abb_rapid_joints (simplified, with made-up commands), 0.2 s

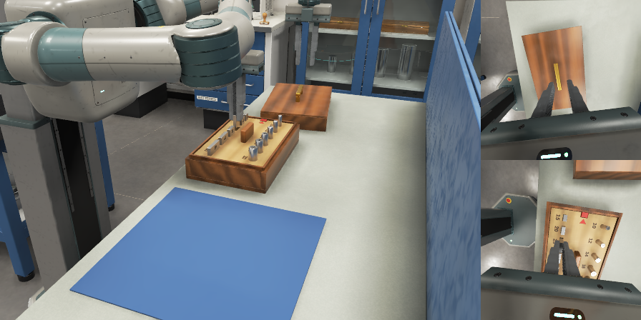R joints 94 7 -84 114 -84 94 20, 428 75 91, 0 0 -100, 100 -3 0, 8. L joints 112 65 -97 109 -77 99 -39, 531 403 164, 0 0 -100, 99 11 0, 32. Torso joints 638. Base. Camera 788 -891 484, -30 84 -45, 94 34 0
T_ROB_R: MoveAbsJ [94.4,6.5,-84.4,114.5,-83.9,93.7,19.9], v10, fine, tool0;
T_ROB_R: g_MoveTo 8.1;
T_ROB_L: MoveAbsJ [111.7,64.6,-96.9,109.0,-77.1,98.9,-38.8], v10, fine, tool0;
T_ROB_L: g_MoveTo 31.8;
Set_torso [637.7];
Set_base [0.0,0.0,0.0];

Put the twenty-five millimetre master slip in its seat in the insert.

T_ROB_R: MoveAbsJ [94.4,6.7,-84.4,114.5,-83.8,93.7,19.7], v10, fine, tool0;
T_ROB_R: g_MoveTo 0.0;
